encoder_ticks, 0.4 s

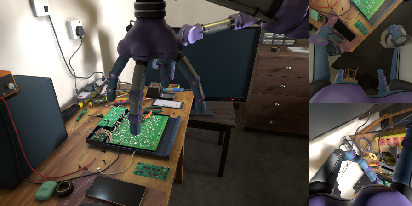R joints -10 65 87 54 -41 -67, 617 -714 138, 69 -25 -68, 13 96 -23, 0, tips 0 -8 163, 145 0 158, 0 8 163, -145 0 159. L joints 67 -23 39 43 -137 132, 737 -15 286, 0 0 -100, -47 -88 0, 195, tips 0 110 179, 110 0 179, 0 -110 179, -110 0 179. Camera 805 399 506, -15 -87 -48, -98 18 -3
1938,2790,3037,2658,1586,1287,0,0,-8,163,145,0,158,0,8,163,-145,0,159,2812,1788,2491,2536,486,3553,195,0,110,179,110,0,179,0,-110,179,-110,0,179

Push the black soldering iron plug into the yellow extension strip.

1925,2805,3054,2673,1572,1292,0,0,-5,161,134,0,167,0,5,161,-134,0,167,2812,1788,2492,2536,485,3553,195,0,110,179,110,0,179,0,-110,179,-110,0,179
